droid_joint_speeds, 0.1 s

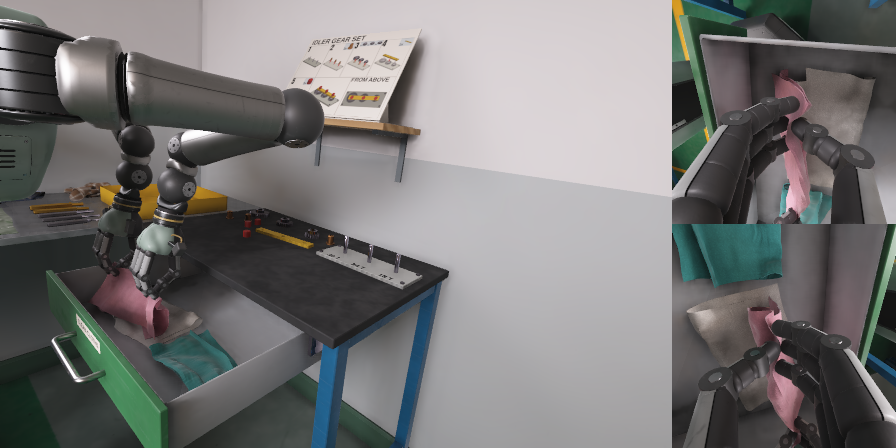R joints 90 38 -113 134 -69 -1 15, 279 -141 782, -25 6 -97, -95 20 26, 0, tips 0 -13 143, 23 -2 144, 0 4 148, -23 -4 144. L joints 98 8 -119 119 -61 9 5, 296 32 777, -25 6 -97, 94 -21 -26, 0, tips 0 16 143, 23 5 144, 0 -1 147, -23 5 144. Torso joints 665. Base. Camera -159 -790 1153, 87 43 -25, 47 -88 11

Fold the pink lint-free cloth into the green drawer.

[-0.03, -0.02, -0.05, -0.16, 0.05, 0.00, -0.14, 1.00, 0.000, 0.000, 0.000, 0.000, 0.000, 0.000, 0.000, 0.000, 0.000, 0.000, 0.000, 0.000, -0.03, -0.04, -0.07, -0.19, 0.04, 0.04, -0.15, 1.00, 0.000, 0.000, 0.000, 0.000, 0.000, 0.000, 0.000, 0.000, 0.000, 0.000, 0.000, 0.000, -0.015, 0.000, 0.000, 0.00]
